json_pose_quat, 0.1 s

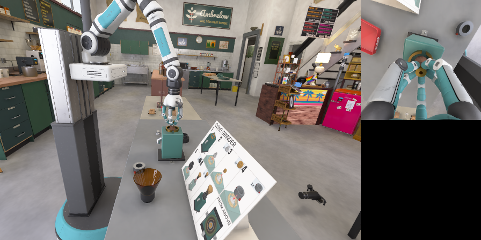R 498 -163 209, 0 0 -100, -83 56 0, 19, tips 0 -18 147, 16 -6 146, 11 14 146, -9 14 147, -16 -5 147. Base. Camera 497 -1013 521, 5 94 -33, 100 -3 6
{"arm": {"position": [0.498, -0.163, 0.209], "rotation": [0.001, -0.467, 0.884, -0.001], "gripper": 0.019, "thumb": [0.000, -0.018, 0.147], "index": [0.016, -0.006, 0.146], "middle": [0.011, 0.014, 0.146], "ring": [-0.009, 0.014, 0.147], "little": [-0.016, -0.005, 0.147]}, "base": [0.000, 0.000, 0.000]}

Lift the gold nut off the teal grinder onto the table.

{"arm": {"position": [0.498, -0.164, 0.209], "rotation": [0.001, -0.466, 0.885, -0.001], "gripper": 0.004, "thumb": [0.000, -0.008, 0.142], "index": [0.004, -0.001, 0.139], "middle": [0.004, 0.002, 0.139], "ring": [-0.005, 0.000, 0.141], "little": [-0.004, 0.000, 0.139]}}
